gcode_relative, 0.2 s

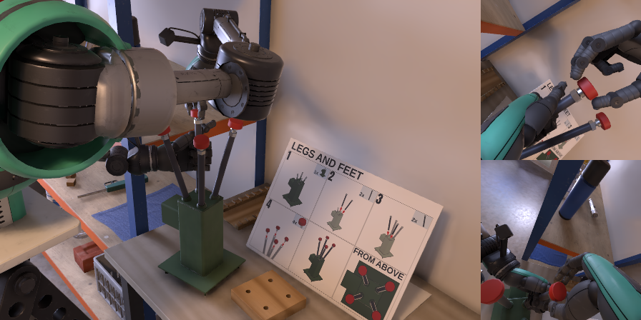R 514 84 392, -14 -15 -98, 43 88 -20, 34, tips 15 22 124, 24 71 125, 6 72 126, -10 41 66, -21 39 59. L 507 18 316, 23 -96 15, -96 -20 19, 0, tips 64 -98 78, 23 -43 56, 5 -45 53, -12 -44 53, -28 -41 61. Base. Camera -284 -741 897, 66 58 -48, 66 -75 1

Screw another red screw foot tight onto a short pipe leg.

T1 G91 G1 X0.1 Y-0.2 Z0.1 A2.6 B2.0 C15.3 S26.3
T1 M100 (thumb) 0.0 2.6 0.0
T1 M100 (index) 0.0 -2.5 0.0
T1 M100 (middle) 0.0 -3.0 0.0
